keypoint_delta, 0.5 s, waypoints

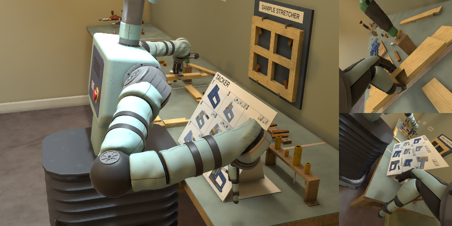R 159 552 874, 0 100 -1, 6 1 100, 81, tips 13 -10 103, 18 89 104, 3 90 105. L 46 629 2065, 0 100 0, 29 0 -96, 34, tips 13 -16 104, 17 -62 105, 4 -63 105. Base. Camera 693, 0 37 93, 100 0 0

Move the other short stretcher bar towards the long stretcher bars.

R500500500t500500500i500500500 L431509472500500515508500487t502475493i500516496m500510497 B500500500
